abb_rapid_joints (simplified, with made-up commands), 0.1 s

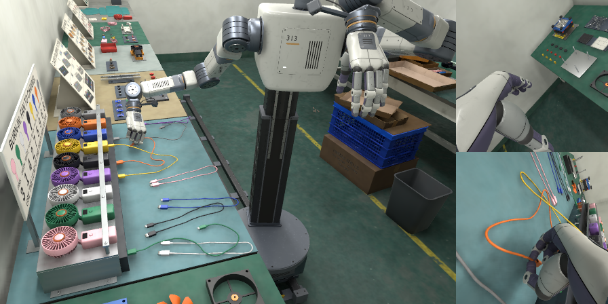R joints -45 14 73 83 90 -77 -121, 39 -626 17, 20 -32 -93, 84 54 0, 0, tips 18 38 106, 19 51 107, 7 45 63, -10 42 57, -22 42 51. L joints 104 12 -74 81 66 -97 64, 607 -16 498, 0 0 -100, -100 0 0, 96, tips 15 12 123, 21 -106 124, 4 -106 125, -13 -107 122, -28 -104 102. Torso joints 793. Base. Camera 1285 -321 791, -84 6 -54, 4 100 5
T_ROB_R: MoveAbsJ [-45.5,14.1,72.5,82.8,90.1,-77.1,-121.3], v10, fine, tool0;
T_ROB_R: g_MoveTo 0.0;
T_ROB_R: Set_thumb [18.1,37.9,106.3];
T_ROB_R: Set_index [19.5,50.7,107.4];
T_ROB_R: Set_middle [6.6,44.6,62.9];
T_ROB_R: Set_ring [-10.1,41.8,56.5];
T_ROB_R: Set_little [-21.8,41.9,51.2];
T_ROB_L: MoveAbsJ [103.6,12.3,-73.8,81.2,65.6,-96.5,64.3], v10, fine, tool0;
T_ROB_L: g_MoveTo 96.0;
T_ROB_L: Set_thumb [15.1,12.0,123.1];
T_ROB_L: Set_index [21.1,-105.7,124.2];
T_ROB_L: Set_middle [4.0,-106.2,125.3];
T_ROB_L: Set_ring [-12.5,-106.9,121.6];
T_ROB_L: Set_little [-28.1,-104.4,102.2];
Set_torso [792.5];
Set_base [0.0,0.0,0.0];

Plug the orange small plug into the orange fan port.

T_ROB_R: MoveAbsJ [-46.7,14.0,73.6,85.2,90.7,-78.0,-119.3], v100, fine, tool0;
T_ROB_R: g_MoveTo 0.5;
T_ROB_R: Set_thumb [18.7,47.5,101.4];
T_ROB_R: Set_index [21.3,41.1,101.1];
T_ROB_R: Set_middle [6.6,44.8,62.6];
T_ROB_R: Set_ring [-10.5,42.1,56.4];
T_ROB_R: Set_little [-21.3,41.2,51.4];
